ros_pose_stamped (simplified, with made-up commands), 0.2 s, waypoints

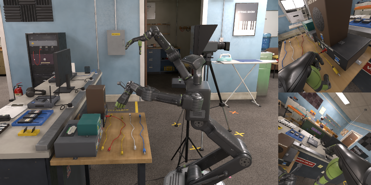R 519 -69 1343, 34 0 -94, 94 0 34, 96, tips 15 -12 123, 21 106 124, 4 106 125, -13 107 122, -28 104 102. L 633 67 899, 43 -2 -90, -7 -100 -1, 20, tips 17 -22 106, 17 -72 108, 6 -44 74, -10 -40 66, -21 -39 60. Base. Camera 111 1772 1516, 19 -95 -26, -98 -19 -1
right_pose: {position: {x: 0.5192, y: -0.0689, z: 1.3426}, orientation: {x: 0.695, y: 0.698, z: 0.124, w: 0.122}}
right_gripper: {position: 0.0960}
right_thumb: {thumb_x: 0.0150, thumb_y: -0.0120, thumb_z: 0.1231}
right_index: {index_x: 0.0211, index_y: 0.1057, index_z: 0.1242}
right_middle: {middle_x: 0.0040, middle_y: 0.1063, middle_z: 0.1253}
right_ring: {ring_x: -0.0125, ring_y: 0.1067, ring_z: 0.1216}
right_little: {little_x: -0.0281, little_y: 0.1044, little_z: 0.1022}
left_pose: {position: {x: 0.6325, y: 0.0673, z: 0.8995}, orientation: {x: 0.975, y: -0.035, z: 0.221, w: 0.002}}
left_gripper: {position: 0.0203}
left_thumb: {thumb_x: 0.0166, thumb_y: -0.0224, thumb_z: 0.1064}
left_index: {index_x: 0.0169, index_y: -0.0718, index_z: 0.1076}
left_middle: {middle_x: 0.0065, middle_y: -0.0436, middle_z: 0.0743}
left_ring: {ring_x: -0.0095, ring_y: -0.0400, ring_z: 0.0656}
left_little: {little_x: -0.0212, little_y: -0.0393, little_z: 0.0596}
base: {forward: 0.0000, left: 0.0000, turn_left: 0.000}

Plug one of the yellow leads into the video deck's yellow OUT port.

right_pose: {position: {x: 0.5188, y: -0.0674, z: 1.3433}, orientation: {x: 0.695, y: 0.698, z: 0.120, w: 0.123}}
right_thumb: {thumb_x: 0.0149, thumb_y: -0.0120, thumb_z: 0.1231}
left_pose: {position: {x: 0.6844, y: 0.0552, z: 0.8581}, orientation: {x: 0.974, y: -0.097, z: 0.203, w: 0.019}}
left_gripper: {position: 0.0215}
left_thumb: {thumb_x: 0.0166, thumb_y: -0.0224, thumb_z: 0.1063}
left_index: {index_x: 0.0170, index_y: -0.0723, index_z: 0.1077}
left_middle: {middle_x: 0.0065, middle_y: -0.0437, middle_z: 0.0739}
left_ring: {ring_x: -0.0095, ring_y: -0.0399, ring_z: 0.0656}
left_little: {little_x: -0.0209, little_y: -0.0394, little_z: 0.0597}
base: {forward: 0.0000, left: 0.0001, turn_left: 0.000}
